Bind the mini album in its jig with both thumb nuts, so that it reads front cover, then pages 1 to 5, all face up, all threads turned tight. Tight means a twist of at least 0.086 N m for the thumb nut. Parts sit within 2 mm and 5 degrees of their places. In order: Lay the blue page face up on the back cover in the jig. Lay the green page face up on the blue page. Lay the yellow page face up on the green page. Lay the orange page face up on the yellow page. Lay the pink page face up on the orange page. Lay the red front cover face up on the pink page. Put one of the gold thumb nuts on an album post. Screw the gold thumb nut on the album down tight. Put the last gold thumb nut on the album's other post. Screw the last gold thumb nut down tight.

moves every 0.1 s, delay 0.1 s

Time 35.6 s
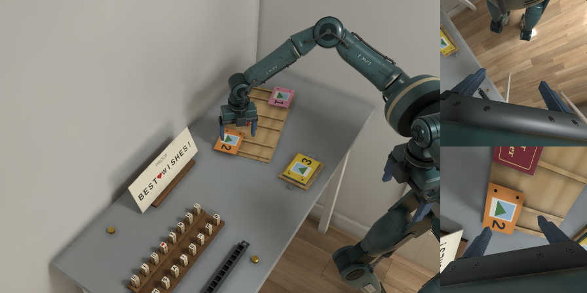C546 R512776530500600499600501509095e576683539 L603711413499600501532501405110e627670344

R491513505500526501500
R496517503500512501500
R498512502
R499504501
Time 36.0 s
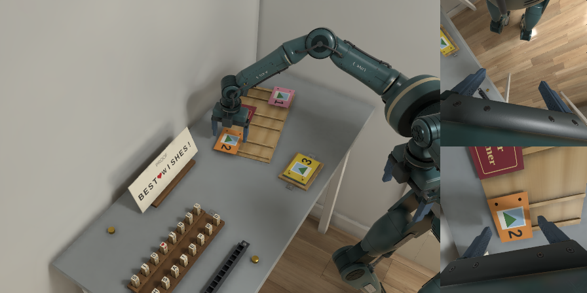C546 R507781533499600500595501468095e571687534 L603711413499600501532501405110e627670344

hold
hold
R501504501500501500500
R501508501
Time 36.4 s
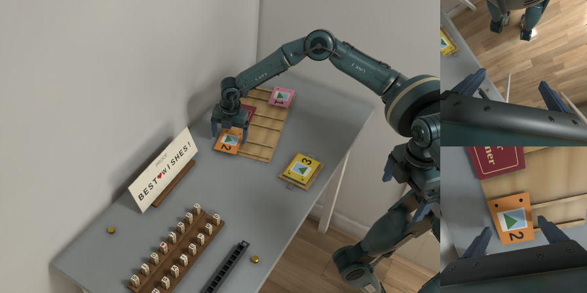C546 R507782533499600500595501468095e571688534 L603711413499600501532501405110e627670344

R501508501
R500504501
R500501500
hold
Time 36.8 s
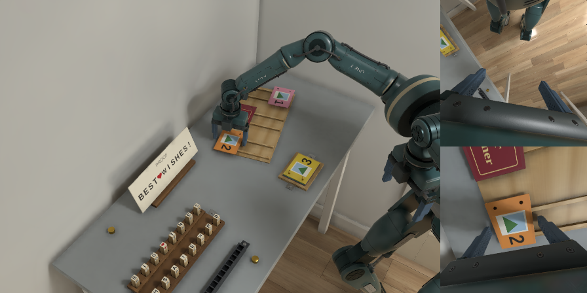C546 R507785533499600500594501467095e571689534 L603711413499600501532501405110e627670344

R500500500500500500479
R500500500
hold
hold
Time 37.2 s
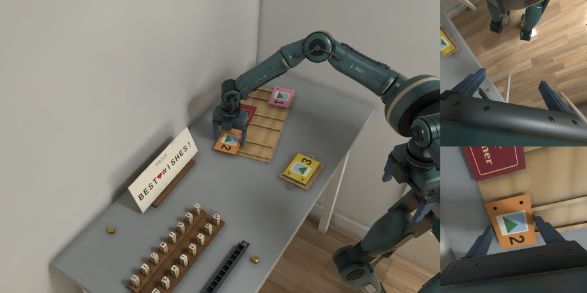C546 R507785533499600500594501467081e571689534 L603711413499600501532501405110e627670344

hold
hold
R501488499500496500500
R503476498500489500500
R513475493500474500500
